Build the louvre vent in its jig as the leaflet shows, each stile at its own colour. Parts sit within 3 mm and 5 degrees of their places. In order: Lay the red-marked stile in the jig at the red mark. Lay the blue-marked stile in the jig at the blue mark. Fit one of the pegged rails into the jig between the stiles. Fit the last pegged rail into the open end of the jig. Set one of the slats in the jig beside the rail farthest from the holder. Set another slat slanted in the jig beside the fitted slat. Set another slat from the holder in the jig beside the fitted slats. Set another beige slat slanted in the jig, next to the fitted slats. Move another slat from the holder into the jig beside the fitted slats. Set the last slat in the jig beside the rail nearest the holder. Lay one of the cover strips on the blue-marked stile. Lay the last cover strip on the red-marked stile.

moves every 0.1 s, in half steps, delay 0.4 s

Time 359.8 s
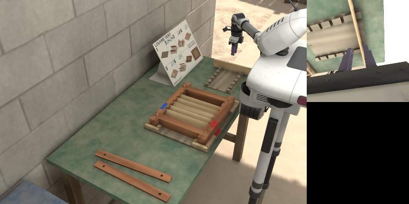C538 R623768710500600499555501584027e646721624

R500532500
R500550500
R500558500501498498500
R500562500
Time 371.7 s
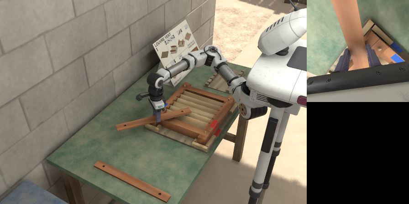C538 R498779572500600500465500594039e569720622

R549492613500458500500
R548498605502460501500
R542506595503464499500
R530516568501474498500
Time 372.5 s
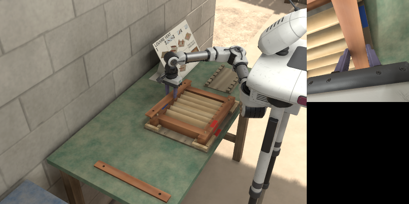C538 R519777616500600500419500559039e605728633

hold
hold
hold
R500502500
R502506501
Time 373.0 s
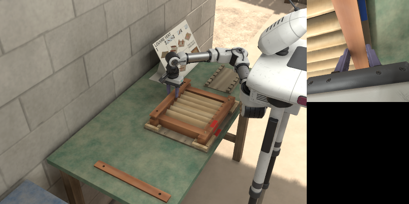C538 R520780620501600500416501555039e608730634

R503510499
R501512498
R500512500
R500512500
R500512500
R500512500
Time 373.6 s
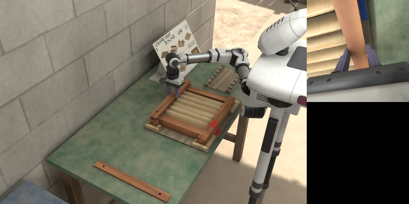C538 R521782620501600500416501555039e609731634

R500508500
hold
hold
R500502500500500500517
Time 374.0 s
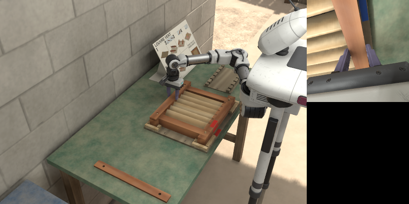C538 R520785620501600500416501555039e609732634

hold
hold
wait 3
R500490500
R500472500
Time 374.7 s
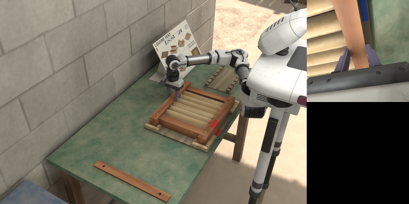C538 R520785620501600500416501555044e609732634

R500460500
R500460500
R500470500
hold
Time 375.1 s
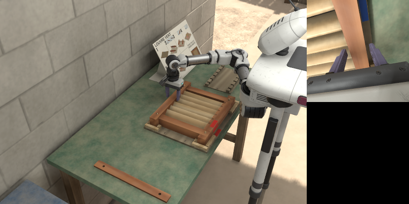C538 R520784620500600500416500555056e609732634

hold
R500500500
hold
B499502500
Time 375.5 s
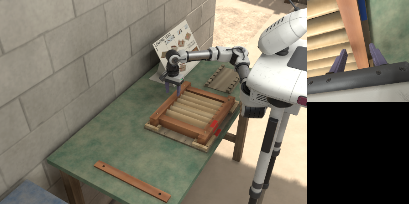C538 R520777620500600500416500555056e609729634

B494509500
B488518500
B482526499
B477532499
B475536499
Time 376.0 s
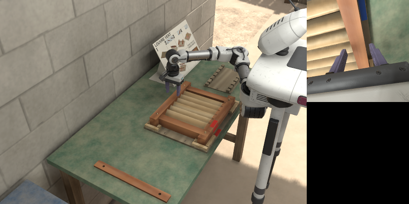C538 R521777620500600500416500555056e609728633

B474538499
B475536499
B478532500
B483525500
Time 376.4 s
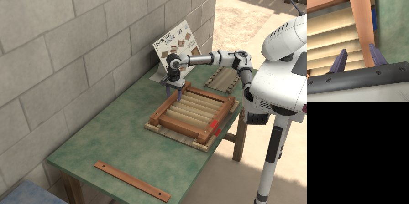C538 R521777608500600500416501555056e609728622

B489517500
B495507499
hold
hold
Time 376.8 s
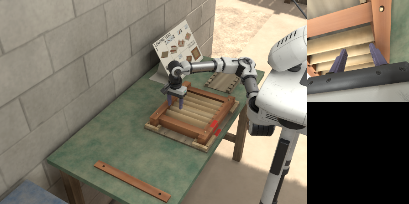C538 R522777588500600500416500555056e610728604

hold
hold
hold
hold
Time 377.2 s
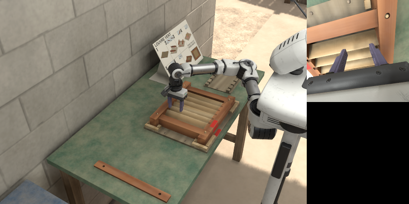C538 R522777585500600500417500555056e610728598

R489496479500508500500
R477492457500520500500
R462494429500532500500
R451496408500542500503
R444498394500546500500
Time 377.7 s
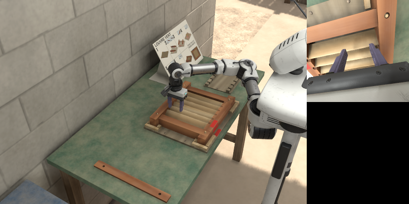C538 R522777585500600500417500555056e610728599

R442500389500550500500
R441500387500552500500
R439500386500552500500
R439500386500550500500
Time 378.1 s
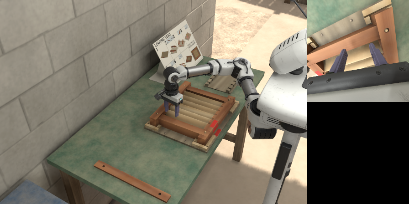C538 R515776572500600500430500571056e601725597

R439500386499550502503
R441500387499552502500
R441500387499552502500
R439498386500552500500e407498430
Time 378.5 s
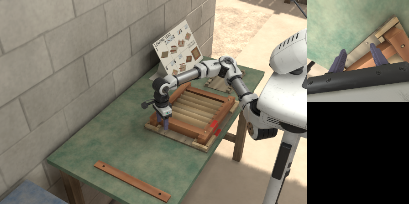C538 R502776549501600500460500592059e581719591

R439498386500552500500e405522429
R439500386499552502500e411522423
R442502389499550502503
R446506393500548500500
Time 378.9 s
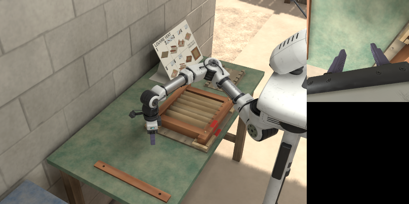C538 R490776525501600500496500600062e561715579

R449514404500542500500
R462522432501532503500
R478528460501520503500
R491520485
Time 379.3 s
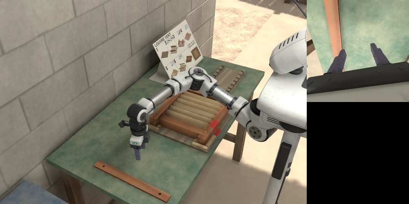C538 R477776502501600500532500595062e542718563

hold
hold
R500498500
hold
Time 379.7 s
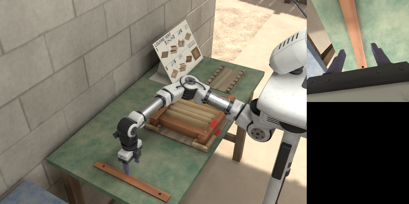C538 R469780487501600500554499584065e533719549

hold
hold
R500516500
R500532500
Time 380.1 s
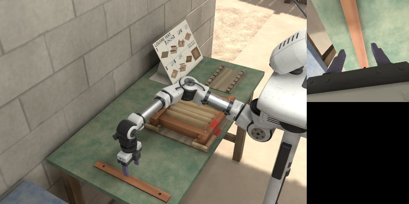C538 R468781486500600500555500584065e533720549

R503550499
R503558499
R501562498
R500560500
R500550500
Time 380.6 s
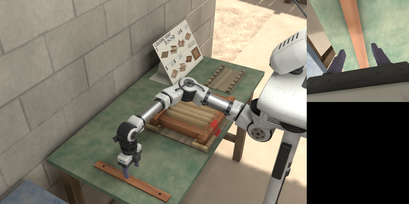C538 R468785486500600500555500584065e532721549

R500536500500500500460
R500518500500500500460
R500506500500500500460
hold
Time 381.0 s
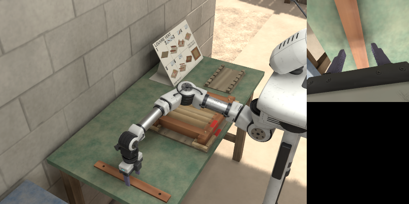C538 R469797486500600500554500584065e531727549

R500500500500500500460
R500500500500500500460
R500496500
R500476500
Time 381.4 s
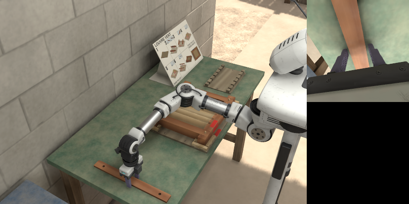C538 R468801486500600500554500584044e530729549

R503454502
R511428512500496500500
R526416523500490500500
R548424544500480500500
R570444562500472500500
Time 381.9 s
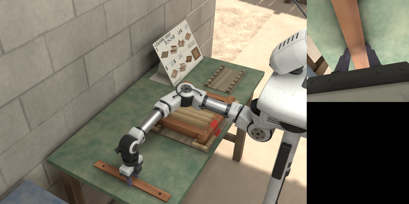C538 R469799486501600500554500584039e531728549

R584470576501466498500
R591486581499462497500
R595496583499462497500
R596496584500462500500e594506584
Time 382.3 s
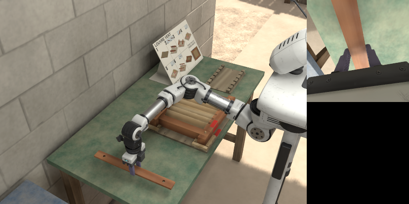C538 R474784490500600500548500588039e536720555

R596496584500460500500
R595496583499460497500
R595496583499462497500
R595496583501462498500
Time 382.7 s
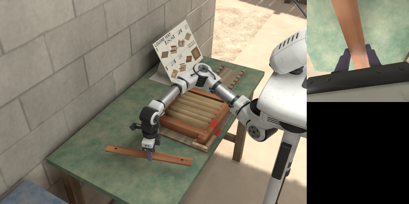C538 R492780506500600500524500597039e553716573

R594496584501462498500
R594496584501462498500
R595496583498462499500e634542534
R596496584500460500500
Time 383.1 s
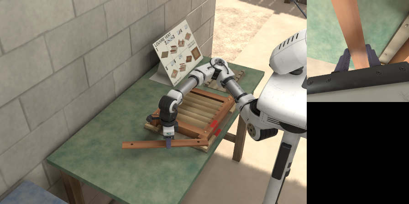C538 R510779521500600500499500600039e575718588

R594496584500460500500
R594496584501462498500
R595496583501462498500e646518478
R595496583501462498500e648504463
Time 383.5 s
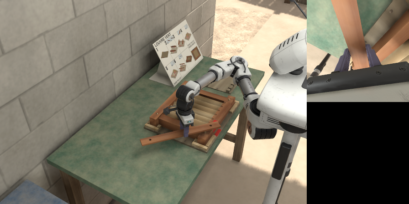C538 R529778538500600500472500596039e602724597

R595494583500462500500e643490445
R593496582498462499500e631502441
R588502578499464497500e615498437
R579510570501468498500e590512443
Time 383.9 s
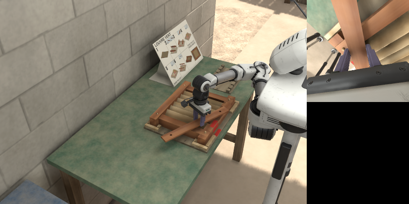C538 R552777558500600500444500583039e632732597

R556520549501478498500e560518460
R533526530500486500500
R515518514
R504506505
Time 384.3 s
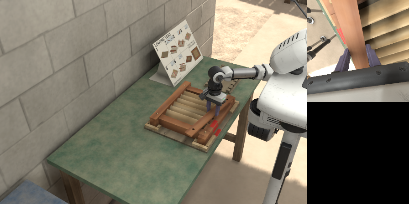C538 R571776574500600499423501564039e659732585

hold
hold
hold
hold
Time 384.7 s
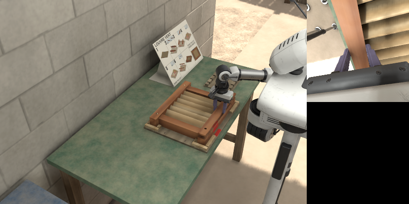C538 R580780581501600500416501555039e668736578

R500502500
R501506503
R501508503
R501508503501498498500
R499510502
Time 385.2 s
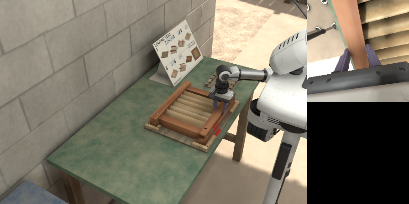C538 R580780582501600500416501555039e668736578

R500510500500500500500
R500510500
R500508500
R500510500
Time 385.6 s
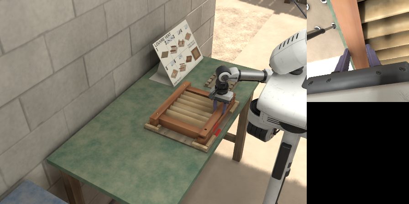C538 R580782582501600500416501555039e668736579

R500510500
R500508500
hold
hold
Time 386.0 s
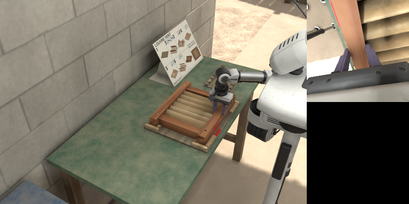C538 R580784582501600500416501555039e668737579

R500502500500500500517
hold
hold
hold
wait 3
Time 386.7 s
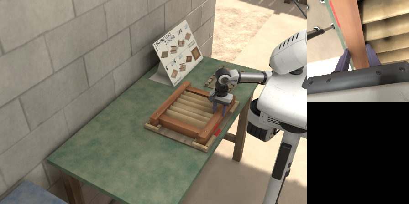C538 R580785582501600500416500555039e669738578

hold
R500490500
R500470500
R507448497500500500503
R518430490e514432473
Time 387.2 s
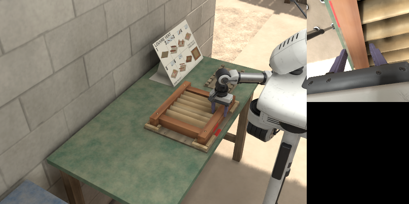C538 R580786582501600500416501555056e669738579

R534422479500500500512e531424454
R551422468e546430434
R547444470e542458441
R527474484e518494476
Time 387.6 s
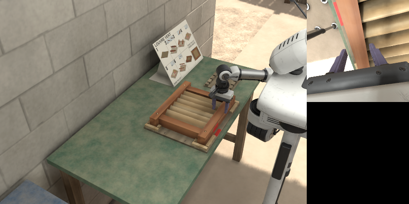C538 R581778582501600500416500554056e669736578

R508496495e500534512
R500500500498500499508e492540524
R519482488e514500485
R543460473501500498504e537474448
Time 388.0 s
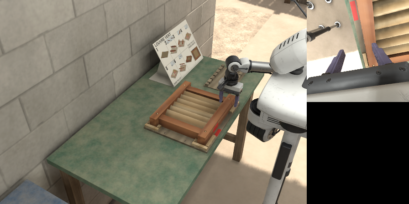C538 R589764576500600501416500555068e676722567

R548456469e535494456
R538466477500500500500e518524483
R521482489e507528500
hold
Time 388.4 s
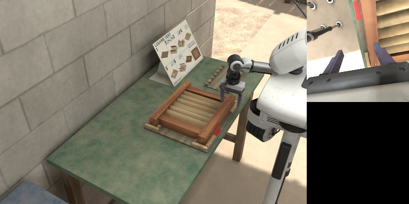C538 R591763575501600500416501554076e677726567

hold
hold
hold
hold
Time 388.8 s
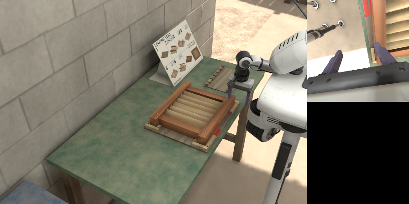C538 R599756570501600500416500554080e683728561

hold
hold
hold
hold
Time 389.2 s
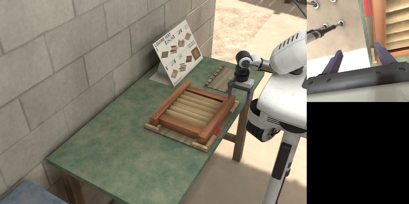C538 R599756570501600500416501554080e682728561

hold
hold
hold
hold
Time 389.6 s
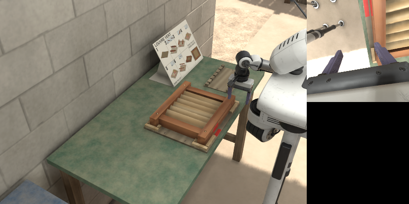C538 R599756570501600500416501555080e682728561

hold
hold
hold
hold
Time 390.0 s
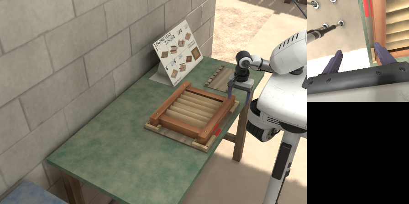C538 R599756570501600500416501555080e682728561

done
